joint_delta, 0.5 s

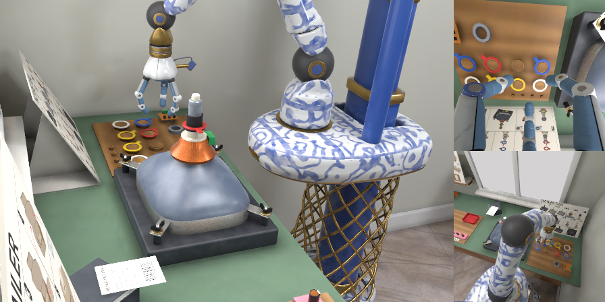R joints 19 21 -2 114 2 45 -84, 441 -138 145, -1 1 -100, 46 89 1, 61, tips 0 -39 147, 33 20 146, -33 19 147. Torso joints 495. Base. Camera 819 1152 711, -37 -81 -46, -92 38 8

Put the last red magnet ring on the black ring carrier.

R644646539440464410203501i501501500m500500500
